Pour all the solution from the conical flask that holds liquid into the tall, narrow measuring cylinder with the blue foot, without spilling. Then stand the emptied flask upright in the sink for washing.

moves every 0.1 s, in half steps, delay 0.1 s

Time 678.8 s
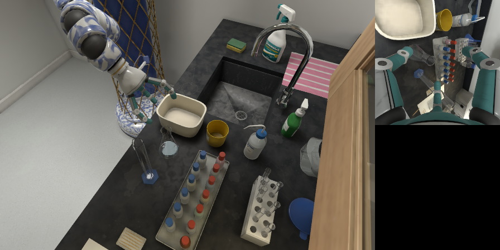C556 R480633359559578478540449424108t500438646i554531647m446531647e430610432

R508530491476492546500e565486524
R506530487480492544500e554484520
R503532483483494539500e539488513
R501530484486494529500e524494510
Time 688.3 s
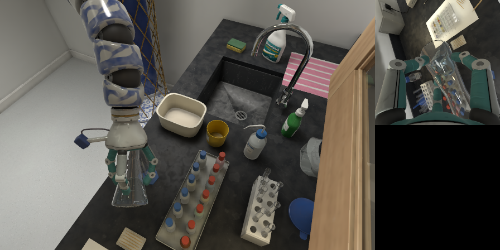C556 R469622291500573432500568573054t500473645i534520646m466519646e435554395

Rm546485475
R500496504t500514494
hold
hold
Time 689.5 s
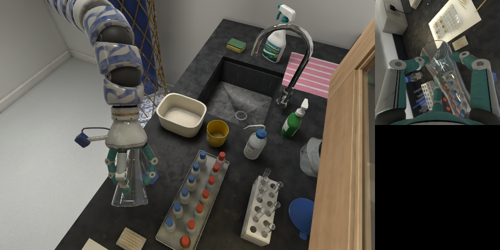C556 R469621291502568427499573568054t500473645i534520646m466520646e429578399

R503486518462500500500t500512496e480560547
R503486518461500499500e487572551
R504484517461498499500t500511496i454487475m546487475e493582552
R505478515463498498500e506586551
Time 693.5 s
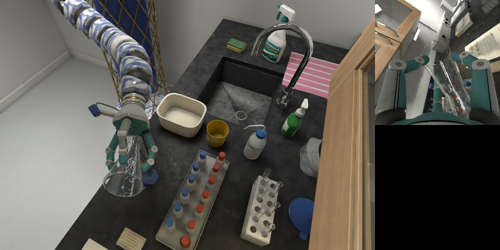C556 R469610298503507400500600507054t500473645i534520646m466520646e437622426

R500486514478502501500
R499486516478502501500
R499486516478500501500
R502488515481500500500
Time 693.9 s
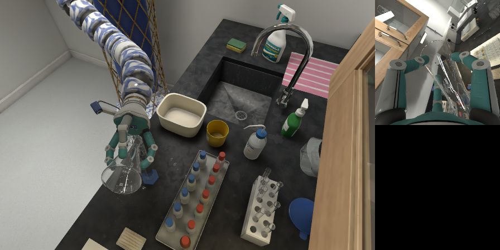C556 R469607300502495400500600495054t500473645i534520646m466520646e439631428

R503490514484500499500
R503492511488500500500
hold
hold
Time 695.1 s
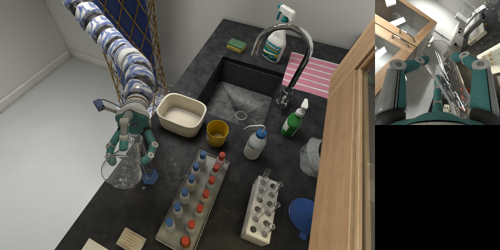C556 R469606302503486401500599486054t500473645i534520646m466520646e439635429

hold
hold
hold
hold
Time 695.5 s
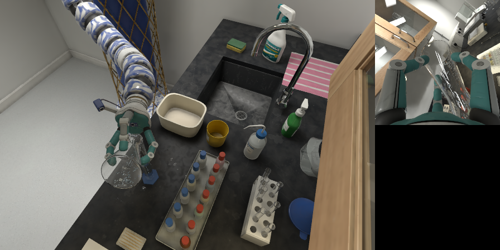C556 R469606302503486401500599486054t500473645i534520646m466520646e439635429

hold
hold
hold
R500498500506500499500
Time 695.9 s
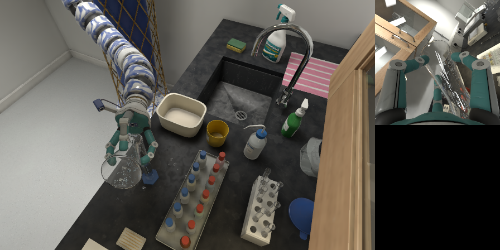C556 R469606302503486401500599486054t500473645i534520646m466520646e439635429

R500500496512500500500
R499502490522500499500
R500502486529500499500
R502504482538500500500e491416473
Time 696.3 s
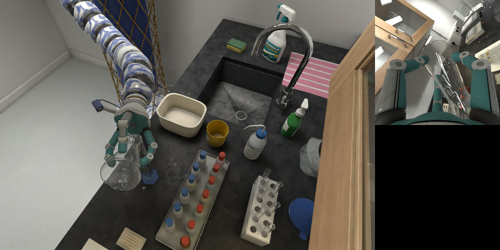C556 R469607300502493400500600493054t500473645i534520646m466520646e439629428

R506506480545500500500e484398462
R506506480549498500500e475388449
R504504482549498500500e469382440
R505508489550498499500e470388439
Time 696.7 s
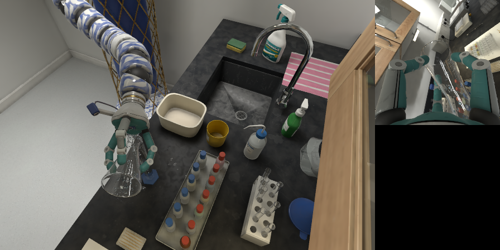C556 R469609296502516401501599517054t500473645i534520646m466520646e436613421

R510498499548500495500e481392443
R528480527541502483500e501410472
R550464560533506471500
R568462588526512462500
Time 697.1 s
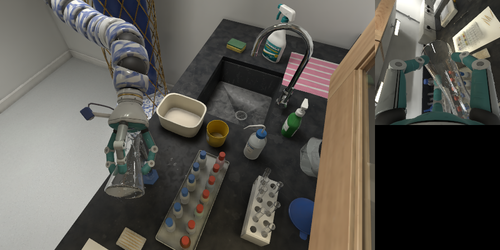C556 R471609297503540408506591540054t500473645i534520646m466520646e436599417

R576466600524514458500
R578474606522516457500
R578484608522518457500
R580494609522520457500
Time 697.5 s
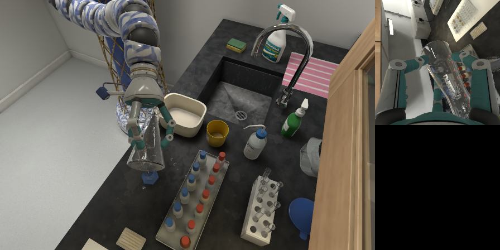C556 R483604312507551414529581551054t500473645i534520646m466520646e445595425

R578500608522522457500
R578506608523522460500
R576512609523522460500t500509497
R576516609524524461500
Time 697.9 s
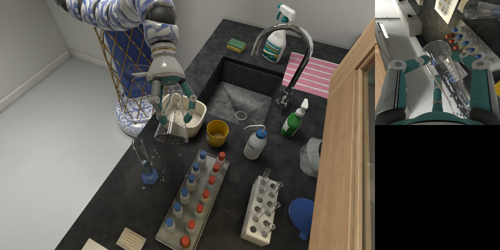C556 R495605330511559420551565556054t500473645i534520646m466520646e455594436

R575522606524526461500
R575530606525526464500i453487474
R574534603525526464500
R572540604525526464500
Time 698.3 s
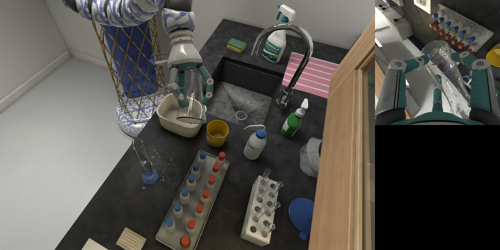C556 R508610346515567427571545555054t500473645i534520646m466520646e463595446

R570544603527526465500
R569550600526528467500
R569554597527528468500
R567562596527530468500
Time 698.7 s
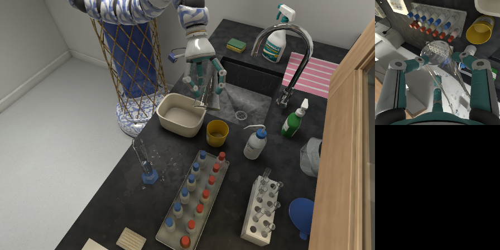C556 R517616361518573434584524549054t500473645i534520646m466520646e468596453

R564566594528530470500
R563570592528530470500
R562572589530530471500
R560576585530530471500
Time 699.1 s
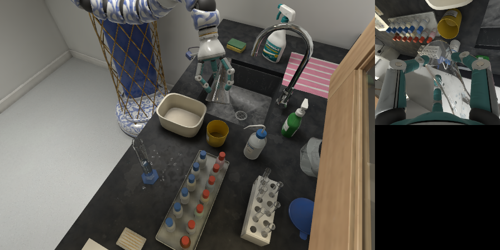C556 R528627376521579442593502536054t500473645i534520646m466520646e473600460

R557582583529532473500
R556586580529532473500
R552590575529532476500t500528485i457475476m542475476
R549596573529532476500
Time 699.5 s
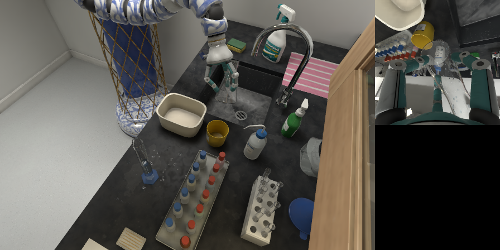C556 R539642391524585453597481516054t500473645i534520646m466520646e476607466

R545600568531534477500i457476475
R544604565531534477500
R541608563532534480500
R538614559533534481500
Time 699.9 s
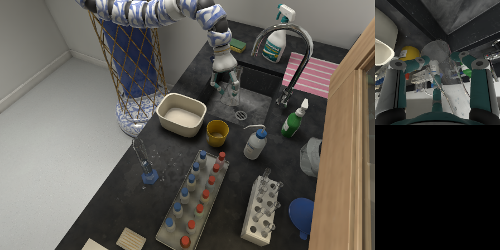C556 R547659401527589462595468493053t500474645i534518646m466518646e477615467

R534620555532534482500
R531624548530532483500
R529630544526530485500
R523636538524526489500
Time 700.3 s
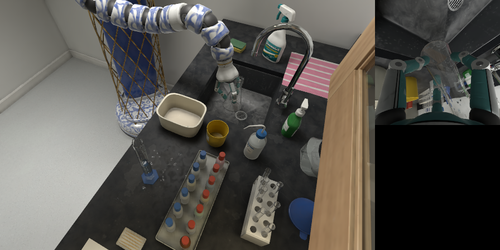C556 R553679410529592473588463470053t500474644i534518646m466518646e476623465

R521634530518522490500
R513636527514516492500
R510628518510512495500m543478476
R505614515508506495500
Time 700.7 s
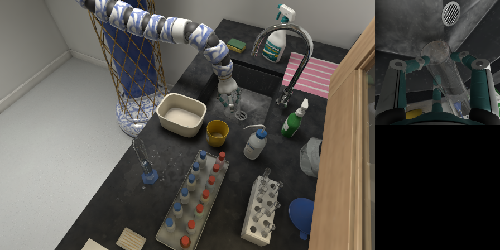C556 R556701415530593478582463456053t500474644i534518646m466518646e476630461

R500594507
R499568502
R499554502
R498542499
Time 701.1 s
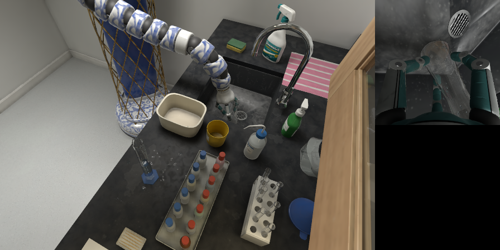C556 R557716416531593480580463453053t500474644i534518646m466518646e477632457

R499536502500500500500
R499522502
hold
hold
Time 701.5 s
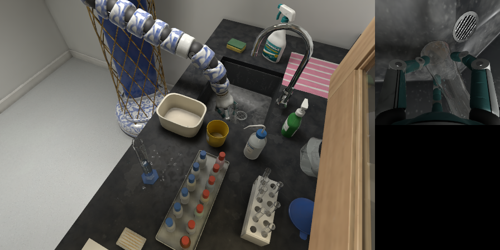C556 R557722417531593480580463453053t500474644i534518646m466518646e478631456

hold
Rt500514495i476487492m525488492
Rt500499500i500499500m501500500
Rt500498500i502501500m498501500
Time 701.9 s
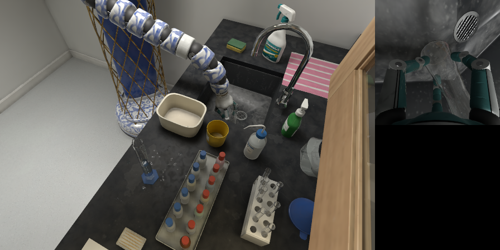C556 R557722416531593480580463453054t500474644i534519647m465518647e478631456

Rt500496500i503502500m497502500
Rt500485501i507505500m492505500
Rt500468501i519512499m481512499
Rt500463501i526516499m474516499
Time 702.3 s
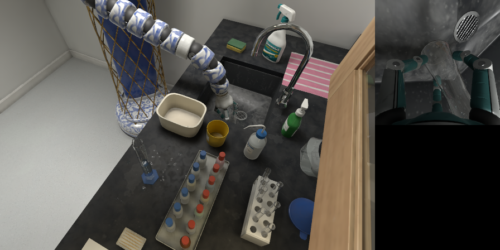C556 R557722416531593480580463453071t500462646i540523647m459522647e478632456

Rt500462500i526516500m475516500
Rt500479501i518511500m482511500
hold
Rt500495500
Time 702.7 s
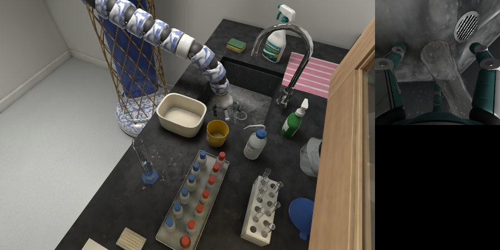C556 R557722416531593480580463453142t500421647i570541647m430540647e478632456

hold
Rt500498499
hold
R499498502
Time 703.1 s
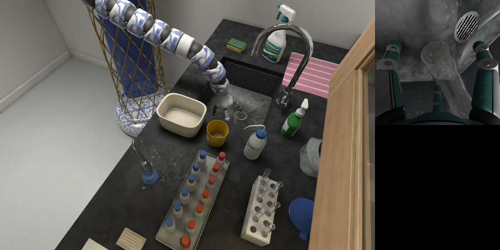C556 R557722416531593480580463453142t500418647i571541647m429541647e478632456

R499496502
hold
R498494503
R495488504
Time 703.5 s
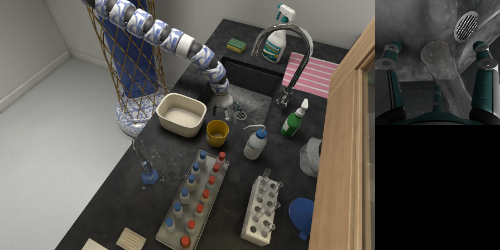C556 R557722416531593480580463453142t500418646i571541647m429541647e478632456

R491478506
R486460510
R483438513
R482412514
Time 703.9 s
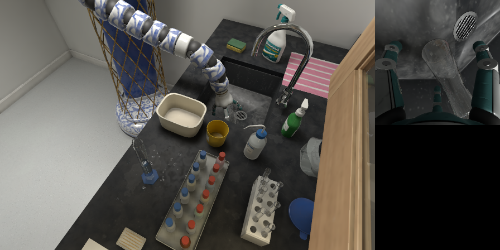C556 R556719417531593480580463453142t500418646i571541647m429541647e476634458

R479390511
R481376512
R483366508
R484366511
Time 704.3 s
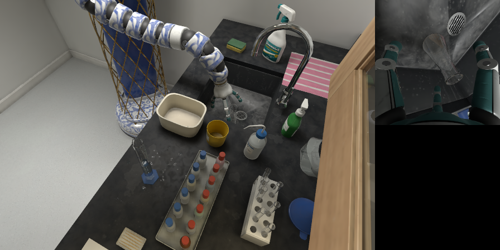C556 R553700419532593480580463453142t500418646i571541647m429541647e473633468

R484366511
R484364511
R483364513
R483372513
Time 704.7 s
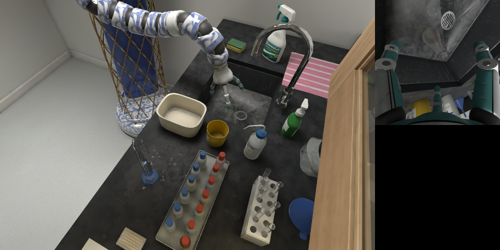C556 R549679420532593480580463453142t500418646i571541647m429541647e475625474

R482384514
R484404514
R485428512e506456513
R492452509e502464508
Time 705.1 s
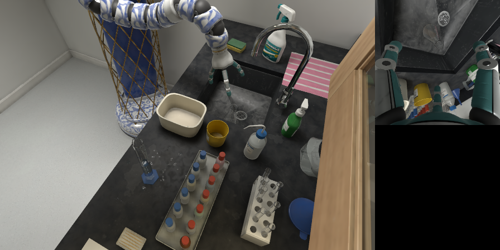C556 R546662422532593480580463453142t500418646i571541647m429541647e477617477

R493474507
hold
hold
hold
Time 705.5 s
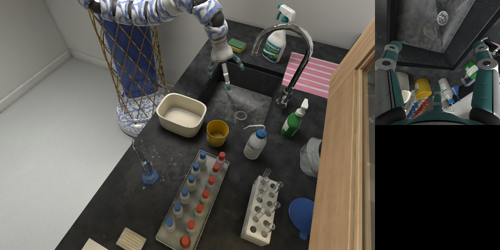C556 R546657423531593480580463453142t500418646i571541647m429541647e477614478

hold
hold
hold
hold
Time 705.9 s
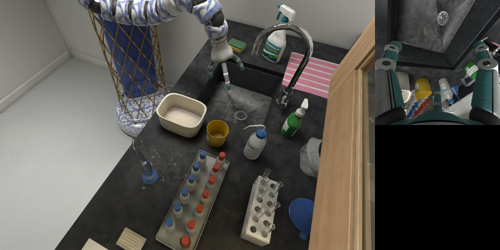C556 R545657423531593480580463453142t500418646i571541647m429541647e477614478

R498498499
hold
hold
R499500502
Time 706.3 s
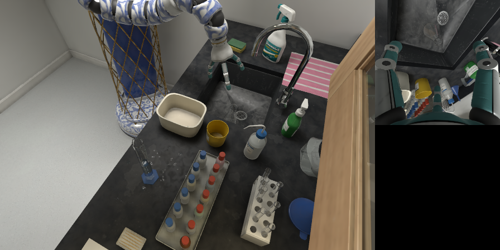C556 R545657423531593480580463453142t500418646i571541647m429541647e477614477

hold
hold
hold
hold
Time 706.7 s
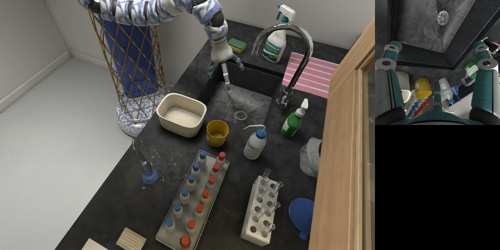C556 R545658423531593480580463453142t500418646i571541647m429541647e476614478

hold
hold
hold
hold
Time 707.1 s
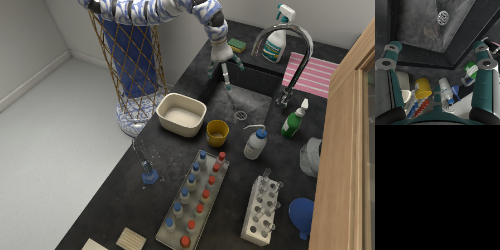C556 R545658423531593480580463453142t500418646i571541647m429541647e476614478

hold
hold
hold
hold
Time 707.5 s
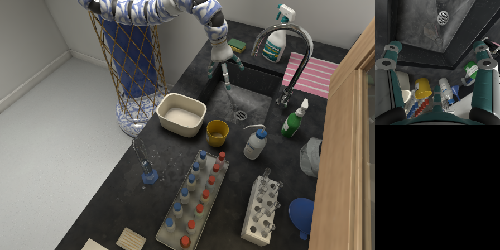C556 R545658423531593480580463453142t500418646i571541647m429541647e476614478

hold
hold
hold
hold
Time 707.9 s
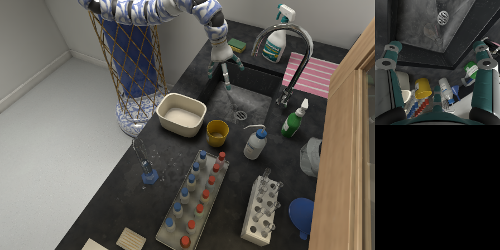C556 R545658423531593480580463453142t500418646i571541647m429541647e476614478

done
